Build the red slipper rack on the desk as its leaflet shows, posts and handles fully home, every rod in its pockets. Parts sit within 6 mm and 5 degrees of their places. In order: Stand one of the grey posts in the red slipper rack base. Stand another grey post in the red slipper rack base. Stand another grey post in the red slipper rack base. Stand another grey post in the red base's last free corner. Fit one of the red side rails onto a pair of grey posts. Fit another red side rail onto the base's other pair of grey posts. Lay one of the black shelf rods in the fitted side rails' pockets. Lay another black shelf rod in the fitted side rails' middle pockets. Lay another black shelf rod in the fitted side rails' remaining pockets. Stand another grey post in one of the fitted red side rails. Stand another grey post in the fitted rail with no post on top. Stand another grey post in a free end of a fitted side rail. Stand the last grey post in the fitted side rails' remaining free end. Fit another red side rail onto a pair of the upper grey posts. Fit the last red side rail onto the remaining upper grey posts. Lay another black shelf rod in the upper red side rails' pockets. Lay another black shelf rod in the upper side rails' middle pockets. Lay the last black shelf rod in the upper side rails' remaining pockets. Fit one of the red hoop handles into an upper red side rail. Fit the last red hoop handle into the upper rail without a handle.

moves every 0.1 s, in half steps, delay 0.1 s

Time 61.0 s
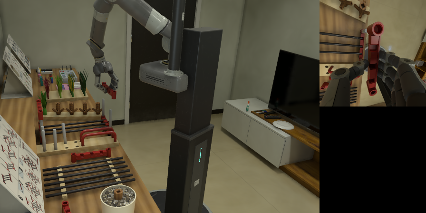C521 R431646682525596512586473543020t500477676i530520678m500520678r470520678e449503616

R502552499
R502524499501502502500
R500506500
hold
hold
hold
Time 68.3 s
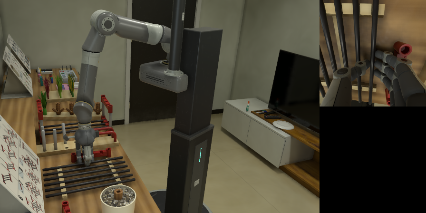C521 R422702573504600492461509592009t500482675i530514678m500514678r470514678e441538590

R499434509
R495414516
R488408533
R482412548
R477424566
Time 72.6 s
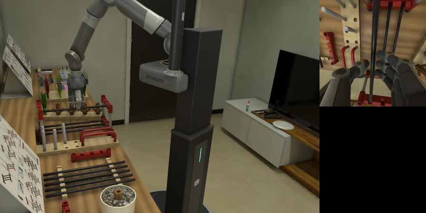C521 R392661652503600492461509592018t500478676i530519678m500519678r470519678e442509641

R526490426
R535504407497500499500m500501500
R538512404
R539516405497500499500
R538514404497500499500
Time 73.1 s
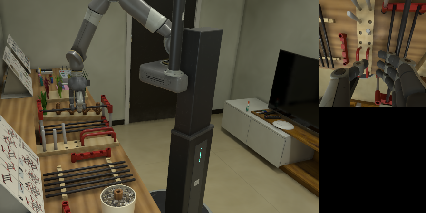C521 R399658632504600491462510592022t500476676i530522678m500522678r470521678e446504631

R536514402497500499500
R536514404497500499500
R538514404495500497500
R538514404
R538514404497498499500
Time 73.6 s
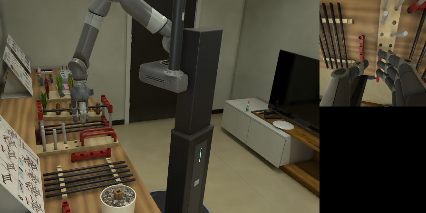C521 R409662606505599488462513592023t500476676i530522678m500522678r470521678e448504618

R538516404497498499500
R535524407
R532536412496500499500
R530552419
R528568430
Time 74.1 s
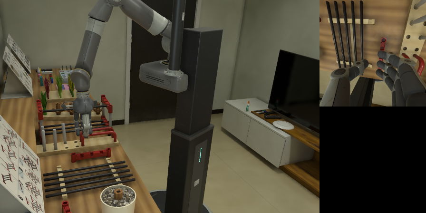C521 R420669580506599486461515591023t500476676i530522678m500522678r470521678e449509603

R522580445498500501500
R517582461496500499500
R508568480
R503548491
R501524497
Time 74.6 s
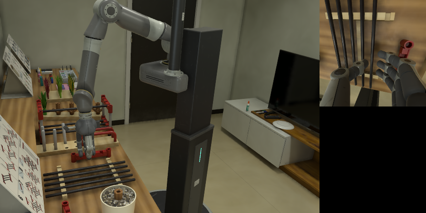C521 R425689566508598484461517591023t500476676i530522678m500522678r470521678e443526595

hold
hold
hold
hold
R496510495
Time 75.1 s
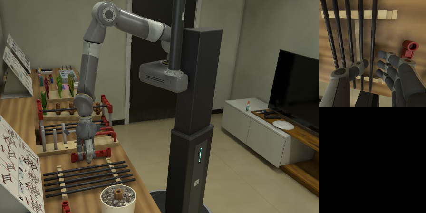C521 R425692566507598484461518591023t500476676i530522678m500522678r470521678e441529595

R496522493
R498534492
R499542492
R502538493
R503528495
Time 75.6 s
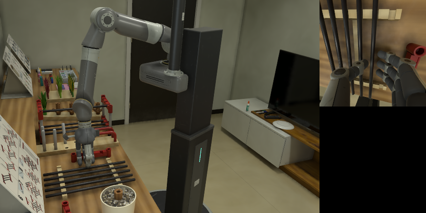C521 R425699564507598484461518591023t500476676i530522678m500522678r470521678e440536593

R501514497
R500504500
hold
hold
Rt500504500i500496500m500496500r500496500
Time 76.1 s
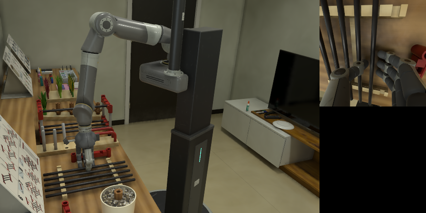C521 R425703563507598484461518591022t500476676i530522678m500522678r470521678e439540593

Rt500505500i500495500m500495500r500495500
Ri500495500m500495500r500495500
Rt500505500i500495500m500495500r500495500
Rt500505500i500495500m500495500r500495500
Rt500502500i500495500m500495500r500495500
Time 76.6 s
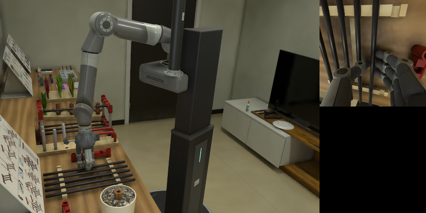C521 R425703563507598484461518591011t500481676i530516678m500516678r470515678e439540593

Ri500499499m500499499r500499499
Rt500506498i500498499m500498499r500498499
Rt500510496i500497498m500497498r500497498
Rt500511495i500496498r500496498
R500496500i500495498m500495498r500495498
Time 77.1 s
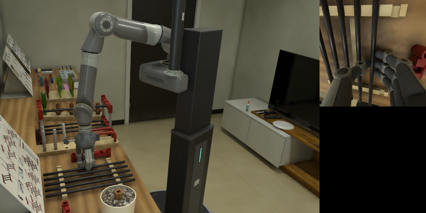C521 R425703563507598484461518591009t500482676i530514678m500514678r470514678e439540593

R500480500t500510496
R501460502
R497432509
R494412519
R488408533
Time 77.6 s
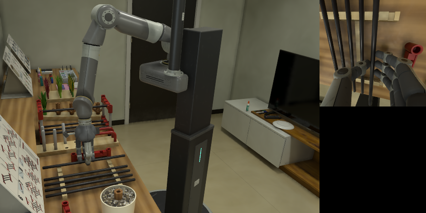C521 R424692565507598484461518591008t500483676i530515678m500515678r470514678e441532594

R483414550
R475426567
R470440581
R468456588
R465464593
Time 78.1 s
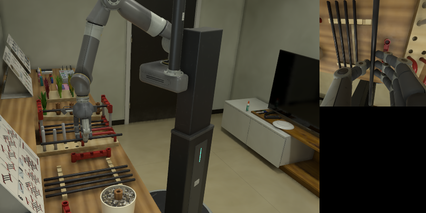C521 R418672582506598484461518591008t500483676i530515678m500515678r470514678e446512605

R466468595
R466470595
R464472596
R464472596
R465470593
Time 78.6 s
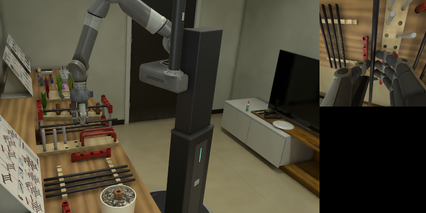C521 R408663608507598484461518590008t500483676i530515678m500515678r470514678e445506622

R465470593
R466470595
R466470595
R464470596
R464470596
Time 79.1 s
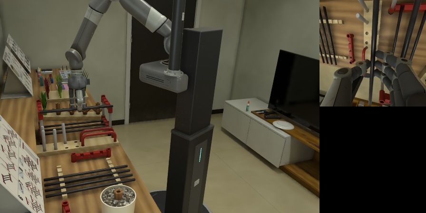C521 R398655634507598484461518590008t500483676i530515678m500515678r470514678e446503636

R466470595
R465474593
R468490588
R471506579502500499500
R482524548
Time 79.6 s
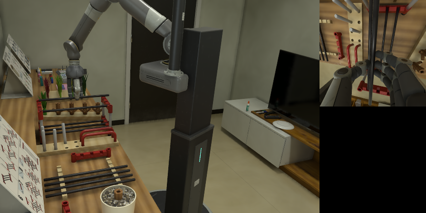C521 R389649659507598484461518591008t500483675i530515678m500515678r470514678e445506648

R493534517
R500524500
R499508498
hold
hold
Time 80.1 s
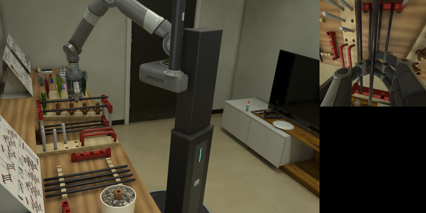C521 R387655663507598484461517591008t500483675i530515678m500515678r470514678e442511652

R499512498
R497524497
R495528497
R497526499
R500524500
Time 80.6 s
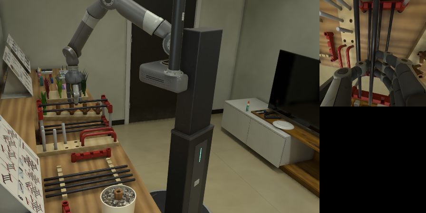C521 R386660663507598484461517591008t500483675i530515678m500515678r470514678e440515652

R500522500499500503500
R500514500
hold
hold
hold
R501502502t500507498i500496499m500496499r500496499
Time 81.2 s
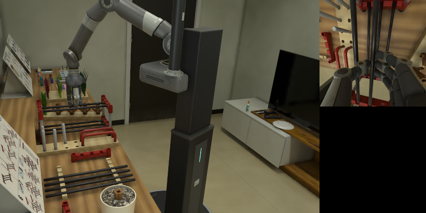C521 R386664663507598484461518590008t500483675i530515678m500514678r470514678e439517653

Rt500502500i500499500m500499500r500499500
Rt500499500i500501500m500501500r500501500
R500500500t500498500i500502500m500502500r500502500
R500496500t500497500i500504500m500504500r500504500
R500490500t500496500i500505500m500505500r500505500
R502476499t500496500i500505500m500505500r500505500
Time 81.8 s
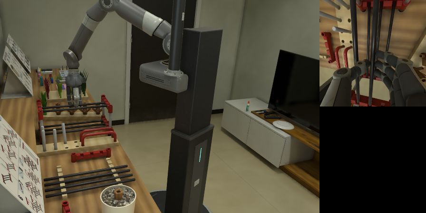C521 R386663663507598484461518590013t500480676i530517678m500517678r470517678e439517653

R503460495
R510446474
R521444449
R530470423
R535502409
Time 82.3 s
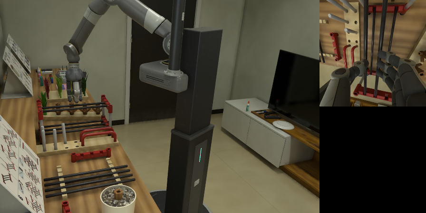C521 R389652657506598484461517590022t500476676i530522678m500522678r470521678e444508649

R537520402
R537522402
R540522403
R540520403
R540520403
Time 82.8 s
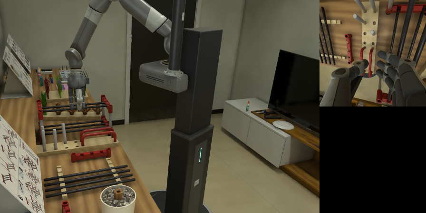C521 R399656631506599484461517591022t500476676i530522678m500522678r470521678e446503636

R540522403
R538522404
R537522402
R539522401
R540520403
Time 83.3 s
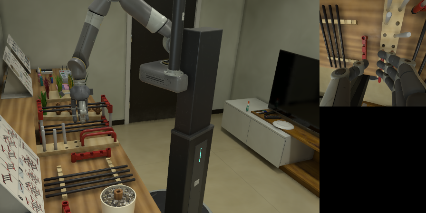C521 R410662604507598484461517591022t500476676i530522678m500522678r470521678e447504621

R538520404
R538522404
R538524404500500500500
R539530405
R535544413
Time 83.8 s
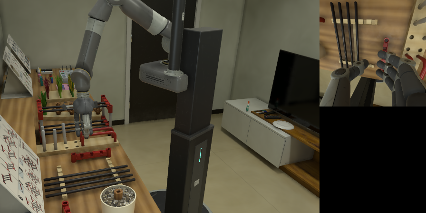C521 R420668577507599484461517591022t500476676i530522678m500522678r470521678e449508604

R532558422
R524574439
R517582455
R510568474
R506548487
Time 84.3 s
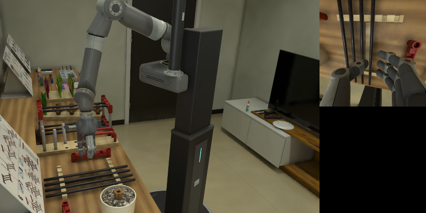C521 R428686558507599485461517591022t500476676i530522678m500522678r470521678e448524588

R501524497
hold
hold
hold
R496510495
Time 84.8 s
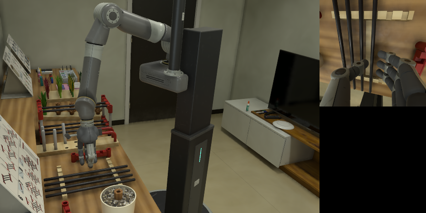C521 R429692556507599484461517591022t500476676i530522678m500522678r470521678e446530587

R493522492
R495534491
R498542492
R499538492
R501528496
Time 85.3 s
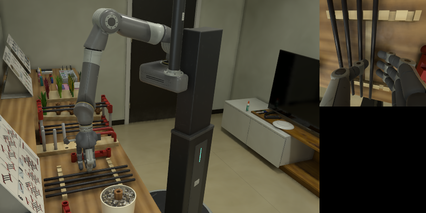C521 R428699554507599484461517591022t500476676i530522678m500522678r470521678e444536585

R501514497
R500504500
hold
hold
Rt500505500i500496500m500496500r500496500
